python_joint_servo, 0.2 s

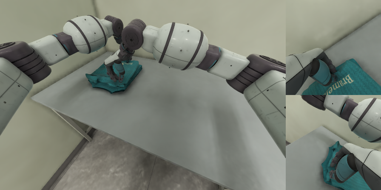R joints 120 23 -76 104 79 -66 13, 692 161 901, -1 -1 -100, 39 92 -1, 12, tips 21 41 153, 30 74 154, 6 74 154. L joints 124 29 -82 65 78 -68 16, 985 145 873, -14 5 -99, -93 34 15, 0, tips 21 -44 154, 29 -63 155, 6 -64 154. Torso joints 273. Base. Head 2 46. Camera 260 3 1222, 70 3 -72, 4 -100 0
right.servo_j([2.089, 0.408, -1.332, 1.808, 1.379, -1.159, 0.222])
right.gripper.move(0.012)
right.move_thumb(0.021, 0.041, 0.153)
right.move_index(0.030, 0.074, 0.154)
right.move_middle(0.006, 0.074, 0.154)
left.servo_j([2.171, 0.515, -1.428, 1.129, 1.361, -1.186, 0.275])
left.gripper.move(0.000)
left.move_thumb(0.021, -0.044, 0.154)
left.move_index(0.029, -0.063, 0.155)
left.move_middle(0.006, -0.064, 0.154)
torso.move(0.273)
base.move(0.000, 0.000, 0.000)
head.move(0.039, 0.800)

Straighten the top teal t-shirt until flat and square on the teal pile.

right.move_index(0.030, 0.074, 0.155)
right.move_middle(0.006, 0.075, 0.154)
left.servo_j([2.171, 0.493, -1.424, 1.092, 1.361, -1.183, 0.259])
left.move_thumb(0.023, -0.064, 0.147)
left.move_index(0.029, -0.051, 0.150)
left.move_middle(0.007, -0.059, 0.152)
